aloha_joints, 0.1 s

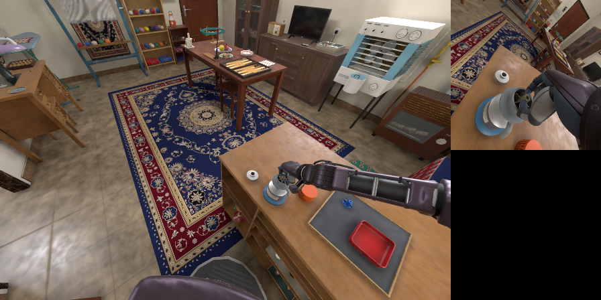R joints 91 44 -122 110 39 -32 61, 498 -91 141, 4 3 -100, 81 59 5, 3, tips 15 27 91, 16 48 93, 5 38 53, -8 35 48, -18 34 44. Torso joints 728. Base. Camera 127 23 667, 63 22 -75, 33 -95 0
[1.587, 0.772, -2.125, 1.915, 0.677, -0.558, 1.071, 0.04, 0.015, 0.027, 0.091, 0.016, 0.048, 0.093, 0.005, 0.038, 0.053, -0.008, 0.035, 0.048, -0.018, 0.034, 0.044, 0.728, 0.000, 0.000, 0.000]

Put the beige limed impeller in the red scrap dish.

[1.598, 0.778, -2.125, 1.926, 0.683, -0.563, 1.068, 0.01, 0.017, 0.048, 0.077, 0.020, 0.028, 0.077, 0.005, 0.038, 0.053, -0.008, 0.035, 0.048, -0.018, 0.035, 0.044, 0.728, 0.000, 0.000, 0.000]
